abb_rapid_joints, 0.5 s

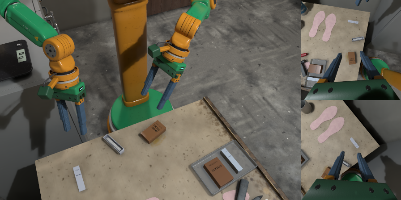R joints 27 73 -55 107 45 -58 -94, 367 -335 766, 35 -14 -93, -66 -73 -14, 41. L joints 27 -4 -44 83 30 -77 154, 364 -102 775, 15 -49 -86, -95 -30 1, 59. Torso joints 766. Camera 791 -298 1360, -57 25 -78, 41 91 0
T_ROB_R: MoveAbsJ [26.8,72.9,-54.9,106.9,45.1,-58.4,-94.4], vmax, fine, tool0;
T_ROB_R: g_MoveTo 41.0;
T_ROB_L: MoveAbsJ [27.5,-3.8,-44.1,83.1,30.3,-77.3,154.4], vmax, fine, tool0;
T_ROB_L: g_MoveTo 59.0;
Set_torso [766.0];

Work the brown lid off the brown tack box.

T_ROB_R: MoveAbsJ [31.4,72.2,-56.9,94.8,55.7,-49.0,-129.2], vmax, fine, tool0;
T_ROB_R: g_MoveTo 38.0;
